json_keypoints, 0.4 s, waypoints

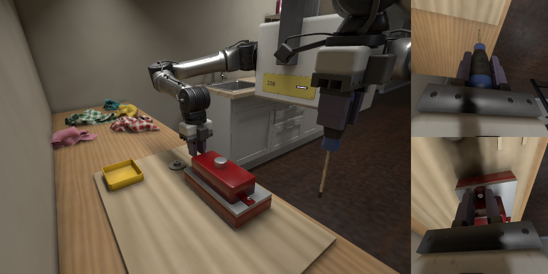R 426 -83 111, 0 0 -100, -100 3 0, 22. L 407 303 317, 0 0 -100, -100 3 0, 29. Base. Camera 761 436 427, -53 -75 -40, -80 59 -3
{"right": {"points": [425.7, -82.2, 230.7, 447.1, -83.3, 110.8, 405.2, -82.1, 110.6]}, "left": {"points": [406.9, 302.7, 437.4, 382.5, 303.4, 317.4, 431.3, 301.9, 317.4]}, "base": [0.0, 0.0, 0.000]}

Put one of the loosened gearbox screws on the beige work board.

{"right": {"points": [425.5, -81.9, 201.2, 447.0, -83.0, 81.3, 405.0, -81.8, 81.1]}, "left": {"points": [406.9, 302.8, 437.7, 396.7, 303.0, 317.7, 417.0, 302.4, 317.7]}, "base": [0.0, -0.2, 0.000]}
